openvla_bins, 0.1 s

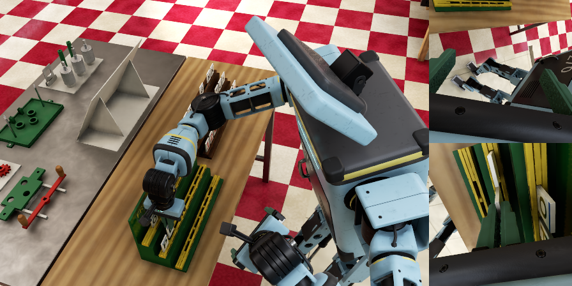R -141 250 1303, 5 68 73, -95 -20 25, 4. L 86 202 956, -10 -1 99, 63 -77 6, 110. Base. Camera 1253, -4 -68 -73

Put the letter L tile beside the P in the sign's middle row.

127 129 130 128 128 128 0 128 128 128 128 128 128 255 128 128 128
